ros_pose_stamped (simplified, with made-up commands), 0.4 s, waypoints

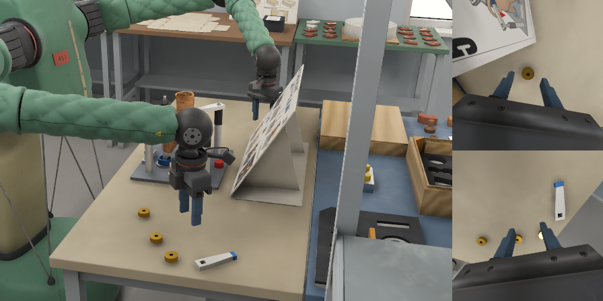R 803 -565 86, -1 1 -100, 73 -68 -2, 50. L 792 156 48, 0 0 -100, -94 33 0, 54. Camera 1192 -1593 752, -26 87 -42, 95 30 3
right_pose: {position: {x: 0.8030, y: -0.5647, z: 0.0858}, orientation: {x: -0.917, y: -0.399, z: 0.004, w: 0.007}}
right_gripper: {position: 0.0499}
left_pose: {position: {x: 0.7921, y: 0.1556, z: 0.0478}, orientation: {x: -0.578, y: 0.816, z: -0.002, w: 0.001}}
left_gripper: {position: 0.0540}

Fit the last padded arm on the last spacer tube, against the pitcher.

right_pose: {position: {x: 0.8587, y: -0.6308, z: 0.0422}, orientation: {x: -0.920, y: -0.392, z: 0.003, w: -0.001}}
left_pose: {position: {x: 0.7921, y: 0.1557, z: 0.0479}, orientation: {x: -0.578, y: 0.816, z: -0.002, w: 0.000}}
